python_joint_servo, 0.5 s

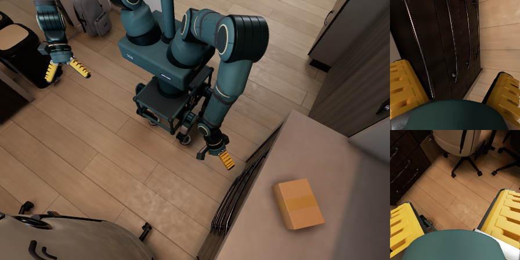R joints 9 16 5 139 113 18 16, 473 -118 359, 52 52 -67, 70 -71 0, 87. L joints 35 37 -10 129 38 -36 77, 357 501 157, 18 50 -85, -29 -80 -53, 87. Torso joints 15. Camera 639 516 974, -37 -20 -90, -54 84 4
right.servo_j([0.153, 0.284, 0.080, 2.431, 1.968, 0.309, 0.271])
right.gripper.move(0.087)
left.servo_j([0.609, 0.647, -0.183, 2.256, 0.659, -0.633, 1.335])
left.gripper.move(0.087)
torso.move(0.015)

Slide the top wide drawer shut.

finish()
